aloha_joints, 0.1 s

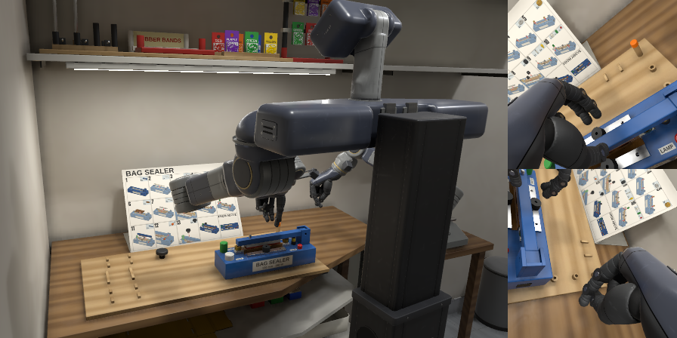R joints 73 58 -74 99 76 -75 -28, 473 -266 180, 0 0 -100, 70 71 0, 0, tips 12 56 117, 22 42 120, 6 44 67, -10 42 60, -21 40 54. L joints 7 66 -85 99 30 -94 82, 445 -58 167, 0 0 -100, -100 7 0, 32, tips 15 -23 125, 24 -70 126, 6 -70 125, -10 -40 66, -21 -39 60. Torso joints 647. Base. Camera -613 638 657, 84 -49 -25, -50 -87 3
[0.115, 1.160, -1.491, 1.734, 0.528, -1.641, 1.432, 0.33, 0.015, -0.023, 0.125, 0.024, -0.070, 0.126, 0.006, -0.070, 0.125, -0.010, -0.040, 0.066, -0.021, -0.039, 0.060, 1.270, 1.010, -1.294, 1.736, 1.332, -1.313, -0.489, 0.00, 0.012, 0.056, 0.117, 0.022, 0.042, 0.120, 0.006, 0.044, 0.067, -0.010, 0.042, 0.060, -0.021, 0.040, 0.054, 0.647, 0.000, 0.000, 0.000]

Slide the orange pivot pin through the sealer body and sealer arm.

[0.112, 1.160, -1.491, 1.733, 0.528, -1.643, 1.433, 0.33, 0.015, -0.022, 0.125, 0.024, -0.070, 0.126, 0.006, -0.070, 0.125, -0.010, -0.040, 0.066, -0.021, -0.039, 0.060, 1.272, 1.009, -1.294, 1.736, 1.334, -1.313, -0.492, 0.00, 0.014, 0.065, 0.113, 0.023, 0.039, 0.119, 0.006, 0.044, 0.064, -0.010, 0.043, 0.057, -0.021, 0.041, 0.053, 0.647, 0.000, 0.000, -0.055]
